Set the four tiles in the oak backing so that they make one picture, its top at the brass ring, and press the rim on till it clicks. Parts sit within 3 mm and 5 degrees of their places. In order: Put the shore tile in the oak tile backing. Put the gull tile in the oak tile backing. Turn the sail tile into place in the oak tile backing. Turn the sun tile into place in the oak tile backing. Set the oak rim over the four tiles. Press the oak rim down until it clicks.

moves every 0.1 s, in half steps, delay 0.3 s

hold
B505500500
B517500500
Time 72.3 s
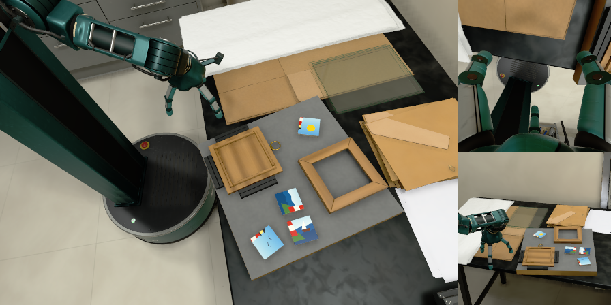C561 R455655377501600501485501401147t500416653i573542653m427542653e393572377

B530500500
B534500500
B526500500
hold
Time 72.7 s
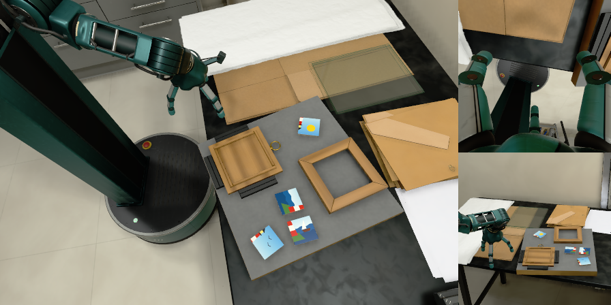C561 R458654377501600501485501401147t500416653i573542653m427542653e396572377

hold
hold
hold
hold
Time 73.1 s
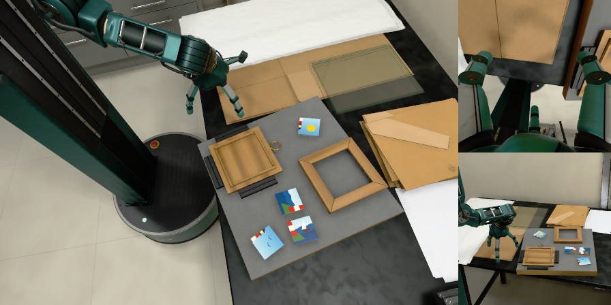C561 R470655378500600501485500401147t500416653i573542653m427542653e406572378

hold
hold
hold
hold
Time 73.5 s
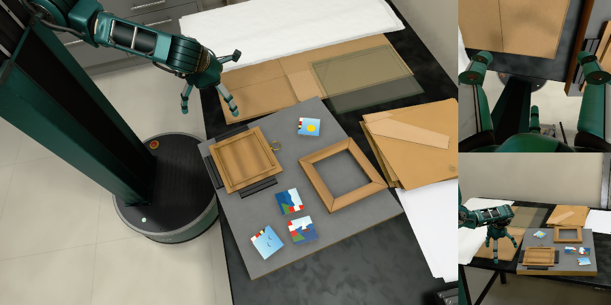C561 R467655378501600501485501401147t500416653i573542653m427542653e405572378

R499492494498502499500t500502500i498499500m502499500
R508488486497504498500t500508500i493496500m507496500
R522488469491508496500t500512500i490494500m510494500
R532492449484512491500t500511500i490494500m510494500
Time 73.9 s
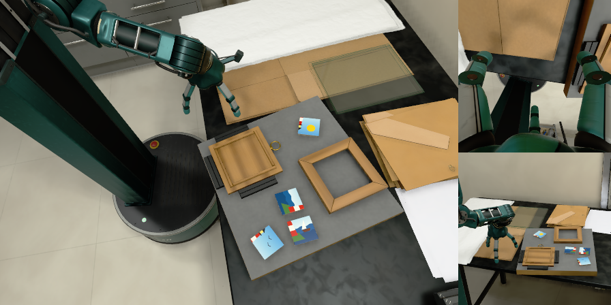C561 R467655378501600501484501401147t500416653i573542653m427542653e406572378

R544490426478518486500t500508500i491495500m509495500
R550488415475520484500t500505500i491495500m509495500
R554488409470522483500t500505500i491495500m509495500
R554490409470522483500t500506500i491495500m509495500
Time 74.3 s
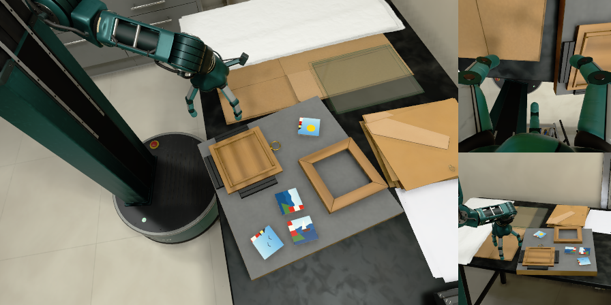C561 R472652369505600492478494403126t500428653i562536653m438536653e406572377

R556492407470524483500t500507500i491495500m509495500
R557494408471524482500t500508500i490494500m510494500
R556496410471522482500t500508500i490494500m510494500
R552498412472522484500t500508500i491495500m509495500
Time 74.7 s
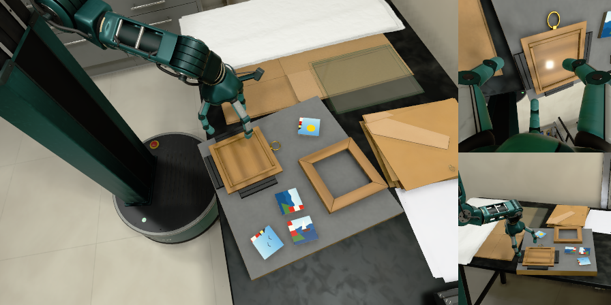C561 R483650350514595472461479410105t500435653i551530653m449530653e410572376

R545498424475520487500t500508500i496498500m504498500
R539500439479516487500t500508500i497498500m503498500
R527500460484510491500t500509500
R516500475492506494500t500508499i486492497m514492497
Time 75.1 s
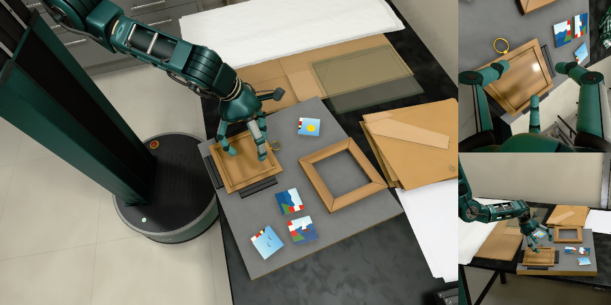C561 R495649331518586452445468423082t500445653i541523653m459523653e417571372

R505498489495502496500t500501500i499499500m501499500
Rt500501500
R499500502
Ri503502500m497502500
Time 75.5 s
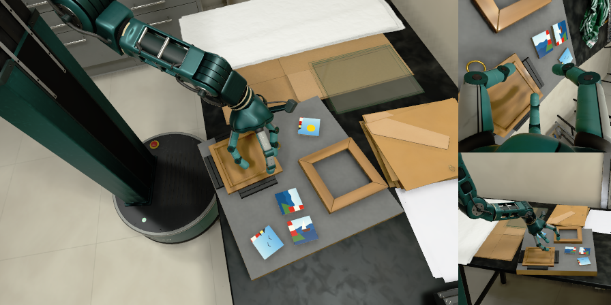C561 R500649323519580443438465430065t500455652i534519652m466519652e423570369

Rt500501500
hold
R500500500
Re497510500
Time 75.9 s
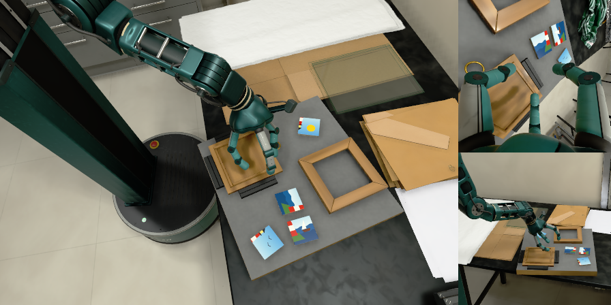C561 R500649323519579442438465430071t500455653i538522653m462522653e423570369

Re496516502
Re493520502
Re493520502
Re492524504
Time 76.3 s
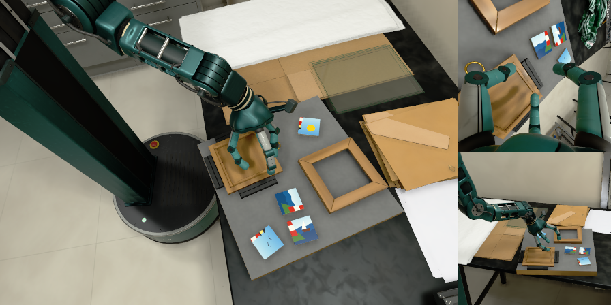C561 R500649323519579442438465430071t500455653i538522652m462522652e423570369

Re492528504
Re492530504
R500498500e492534504
Re492536504
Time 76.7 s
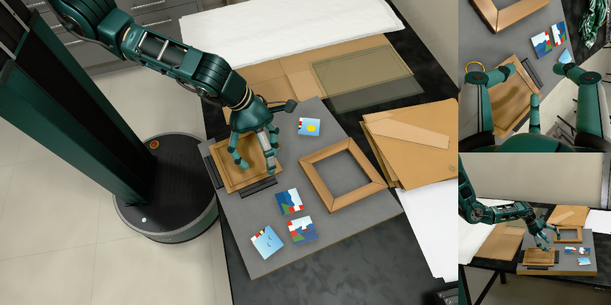C561 R500649323519579442438465430071t500455653i538522652m462522652e421575370

Re493538502
Re495540504
Re496542502
Re496544502
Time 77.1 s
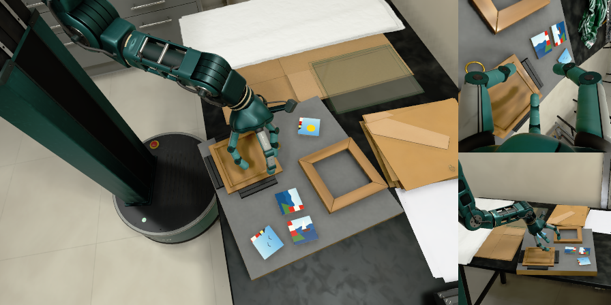C561 R500649323519580443438465430071t500455653i538522652m462522652e419581371

Re499544502
Re500544500
Re500544500
Re503544500
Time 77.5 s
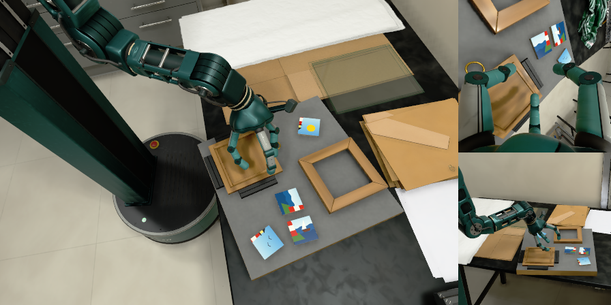C561 R500649323519580443438465430071t500455653i538522652m462522652e418590372

Re504544498
Re507544498
Re507544498
Re508542496
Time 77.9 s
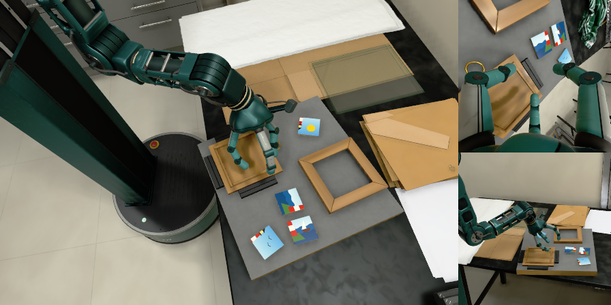C561 R500649323519580443438465430071t500455653i538522652m462522652e418599372

Re510540497
Re511540495
Re512542494
Re514542495
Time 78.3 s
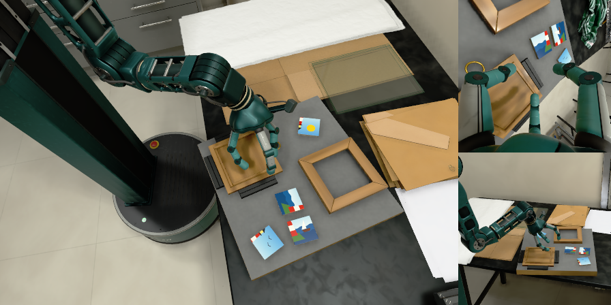C561 R500649323519580443438465430071t500455653i538522652m462522652e418608371

Re515542493
Re516540492
Re518540493
Re519540491
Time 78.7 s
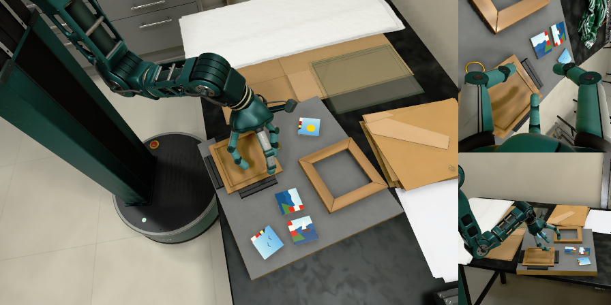C561 R500649323519579442438465430071t500455653i538522652m462522652e420616371

Re519540491
Re521538491
Re521538491
R500502500e519532491
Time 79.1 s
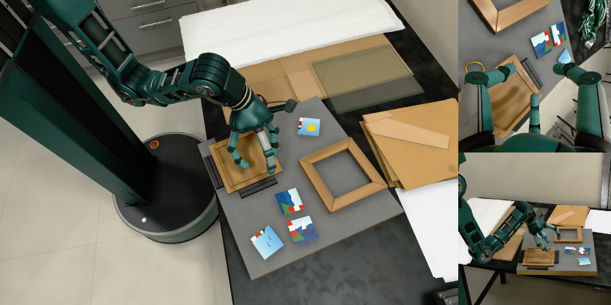C561 R500649323519579442438465430071t500455653i538522652m462522652e423625369

Re518526493
Re515520493
Re515518493
Re514516495
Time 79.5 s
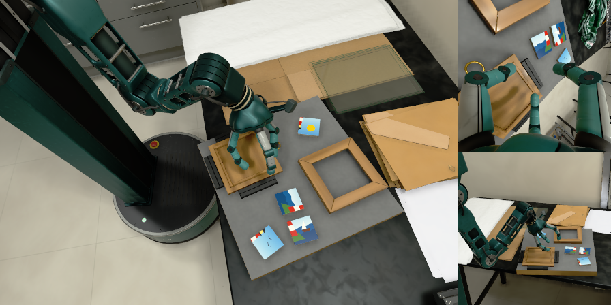C561 R500649323519579442438465430071t500455653i538522652m462522652e427633367

hold
R500502500e508510496
Re508510496
hold
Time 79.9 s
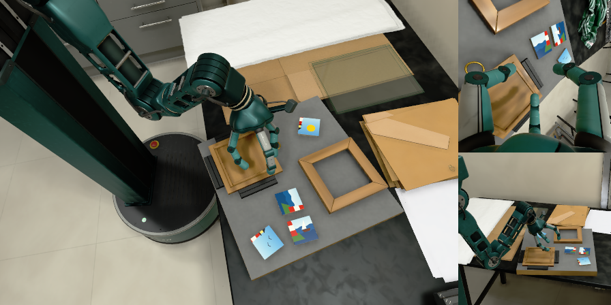C561 R500649323519579442438465430071t500455653i538522652m462522652e430637366

hold
hold
hold
R506502492498502499500
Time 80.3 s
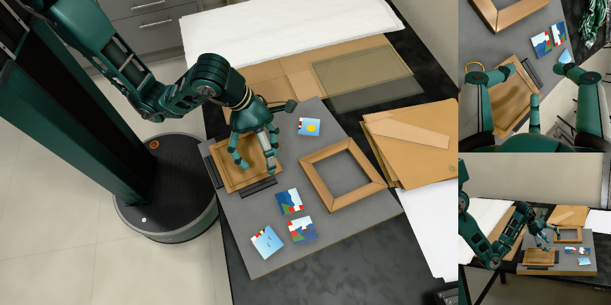C561 R500649323519579442438465430071t500455653i538522652m462522652e431638366

R511502481495506496500
R520502465489510495500
R530502452484512491500
R540504438479516487500
R545508429476518485500
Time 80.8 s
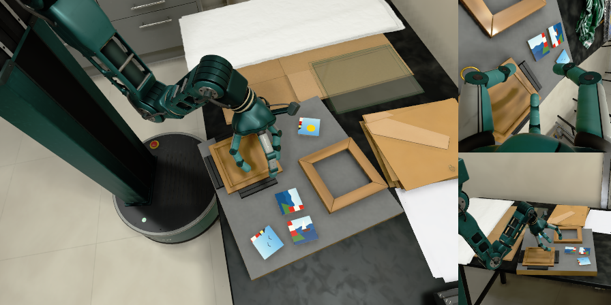C561 R501649320519578440435464433071t500455653i538522652m462522652e432638365

R541516433478518486500
R535520446483514490500
R522520467488508493500
R513518482494504495500
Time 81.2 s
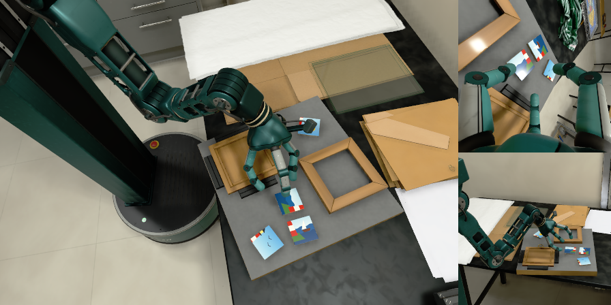C561 R509650307517567428425461446072t500455653i538522652m462522652e434637364

R505514494
R501508498
hold
hold
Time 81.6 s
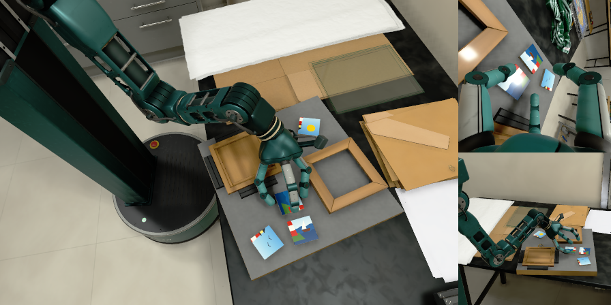C561 R513654301515561422421461454072t500455653i538522652m462522652e435637363

hold
R503502502
R508506503497498500500
R506518502
R502530501t500501500
R500528500t500504499i495497499m505497499
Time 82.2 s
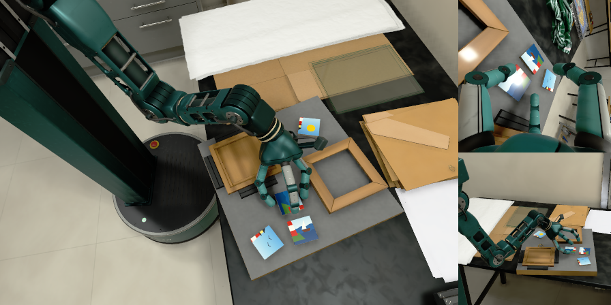C561 R513655301515561422421461453072t500455653i538522652m462522652e435637363

R500522500t500503500i498499500m502499500
R499516502t500505500i496498500m504498500
R497516500t500504500i496498500m504498500
Rt500504500m500500501
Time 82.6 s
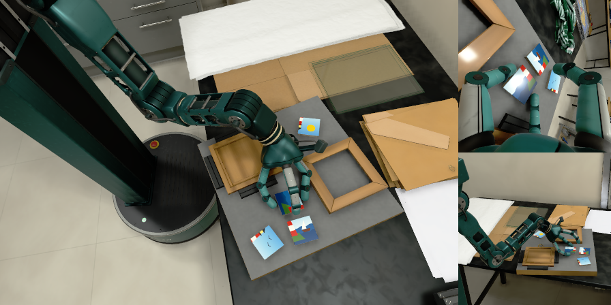C561 R514659301516560422421460453070t500457652i538522652m462522652e434637364

Rt500499500i496498500
Rt500501500i499499500m502499500
Rt500505499i495497499m506496499
Rt500506499i494497498m508495498
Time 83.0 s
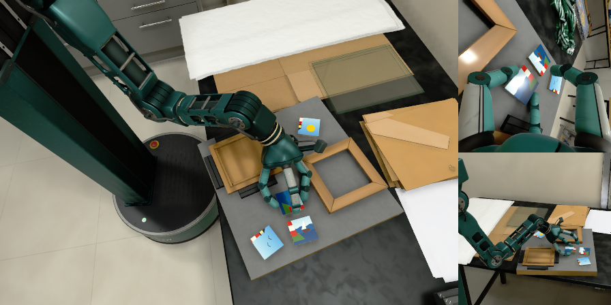C561 R515659301517559421421461453061t500461652i533519652m465520652e434637365

Rt500507499i494496498
Rm508495498
hold
R496506499
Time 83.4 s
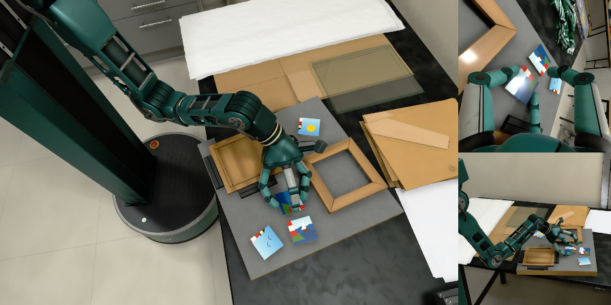C561 R515660301517560421421461453056t500461652i528516651m466520652e434637364

R496498499
R493478502
R489456509
R473450527500498500500
R449462549500496503500
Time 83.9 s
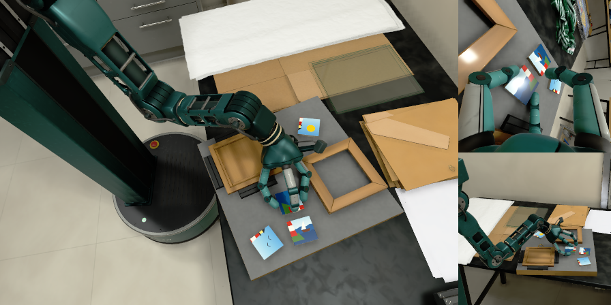C561 R514659301516560422421461453054t500461652i525515650m466520652e434637364

R434478563500494503500
R430488568499494502500
R428498569499494502500
R428500569499494504500
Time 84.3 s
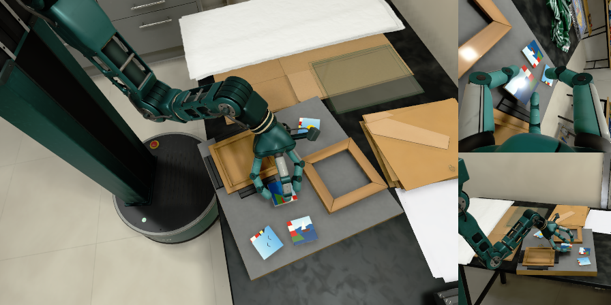C561 R509651306517561422422460452054t500461652i525514650m466520652e431639366

R428502569499494504500
R430502568500494503500
R436506560
R448508551499496502500
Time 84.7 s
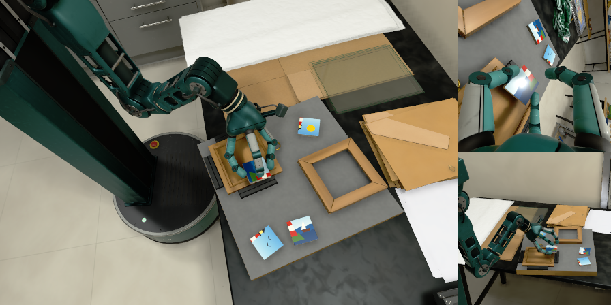C561 R495650320520560423425459448054t500461652i525514650m466520652e416642374

R462510534
R477510521
R490508510502500501500
R496506505
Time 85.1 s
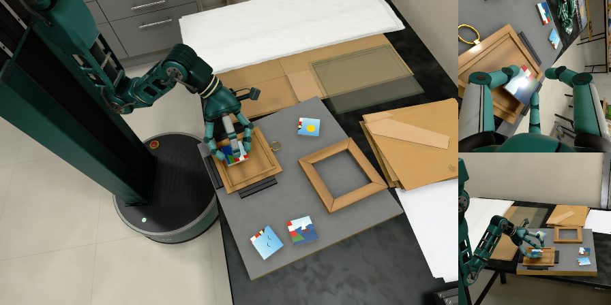C561 R482651333522560424428458445054t500461652i525514650m466520652e401643379

hold
R500502500
hold
hold
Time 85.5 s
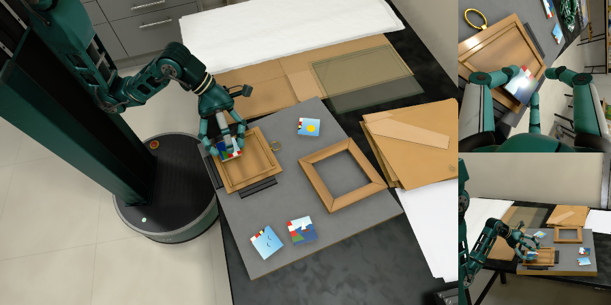C561 R479652336522561424428457445054t500461652i525514650m466520652e397643379

R502506501498498499500
R502510501498496499500
R502514501
R500514500500498500500
R500512500
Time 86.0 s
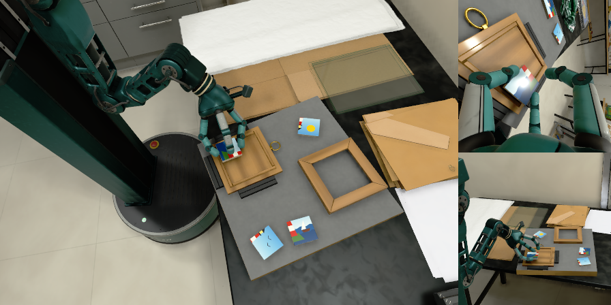C561 R479653336523560424429457444054t500461652i525514650m466520652e396643379

hold
R500502500
hold
hold
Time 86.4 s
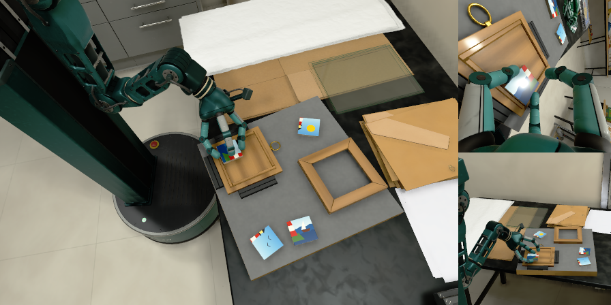C561 R479656336524560424429457444054t500461652i525514650m466520652e394643380

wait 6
R501502498t500504499m504497499
Rt500501500m501500500
Rt500499500i501500500m499500500
R500498500t500498500i502501500m498501500
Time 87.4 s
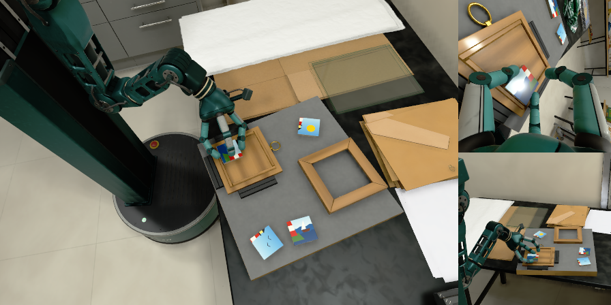C561 R479656336524560424429457444054t500461652i525514650m466520652e394643380

R501488498t500498500i503502500m497501500
R502478494t500498500i503502500m497502500
R509470474500496500500t500497500i509505501m496502500
R518470449500492500500i509505502m498501501
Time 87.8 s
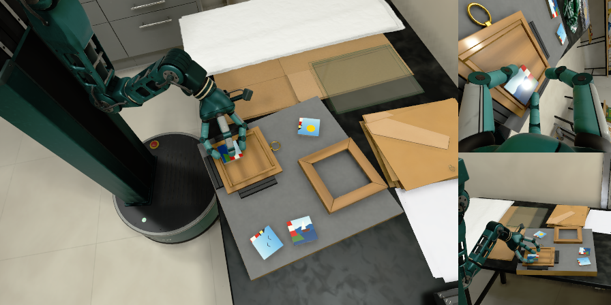C561 R479656336524560424429457444056t500459653i526515650m466520652e394643380

R528476421500490497500i508505502
R534488403500488497500i505503501
R536494393501486498500
R537498391501486498500
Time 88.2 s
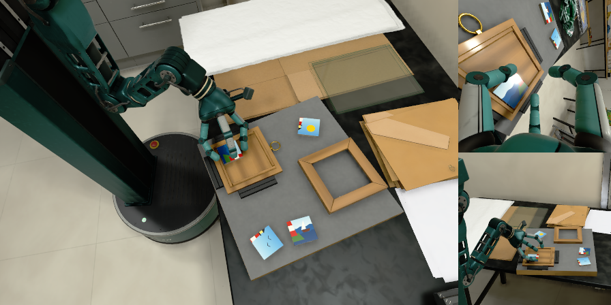C561 R481651331526560425431457442066t500457653i533519651m462522652e399643379

R538500394500486497500
R538500394500486497500
R538502394500486497500
R537506396501486498500
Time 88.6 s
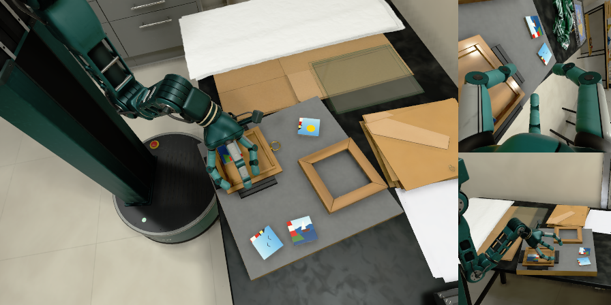C561 R488649310534560428436459435070t500456653i537522652m462522653e412643373

R530512411501488498500
R524516430500490500500
R514520461498494499500
R508520479
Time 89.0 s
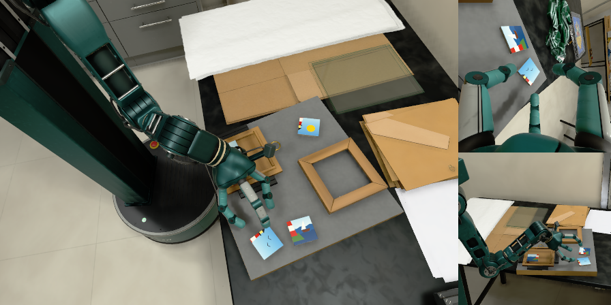C561 R496650288542560432442460429071t500456653i538522652m462522653e422639358

R502516494
R501506498500500500500
R500502500
hold
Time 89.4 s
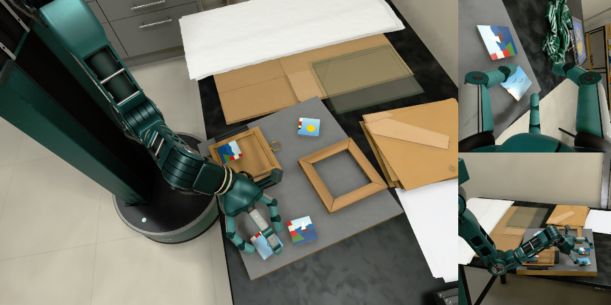C561 R500654278546559434445460426071t500456653i538522652m462522653e426637352

hold
hold
R502512501
R502524501m501500500
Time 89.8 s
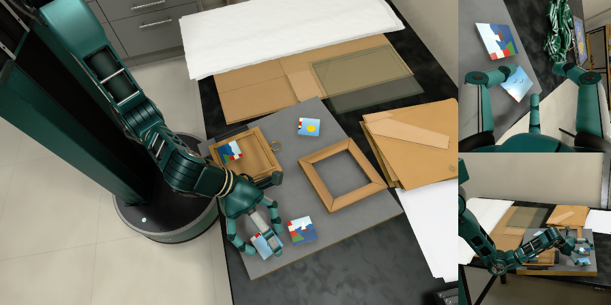C561 R500655278546559434445460426071t500456653i538522652m462522653e426637352

R500528503t500504500i495497500m505497499
R499520502t500502500i499499500m502499500
R500514500t500505500i496498500m505497500
R500510500t500505500i496498500m500500501
R498510499500502503500t500505500m500500499
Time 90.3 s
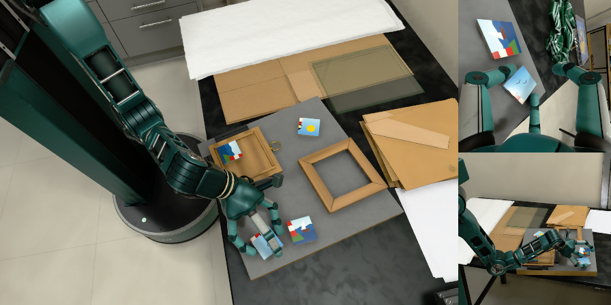C561 R500658278546559434445460426069t500457653i537521652m463521653e425637352

R498508499500502503500t500499500i496498500m499500500
Rt500502499m504498499
R498508499t500505499i495497499m509495499
Rt500507499i494497498m510494498
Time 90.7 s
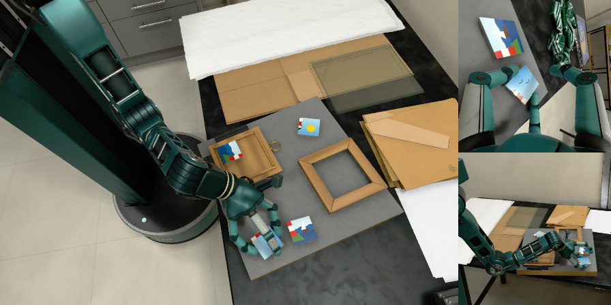C561 R500659278546559434445460427061t500461653i533519652m465520653e425637353

hold
hold
hold
hold
